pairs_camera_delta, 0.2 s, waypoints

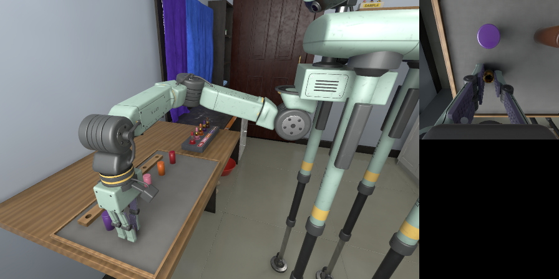R -186 211 462, 0 90 43, 33 -41 85, 16. Base. Camera 419, 1 -90 -43

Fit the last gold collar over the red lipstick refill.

position x=+0 y=-11 z=-2 rotation rx=+0.1 ry=-0.1 rz=+0.0 grip=-6 | base forward=+0 left=+0 turn_left=+0.0
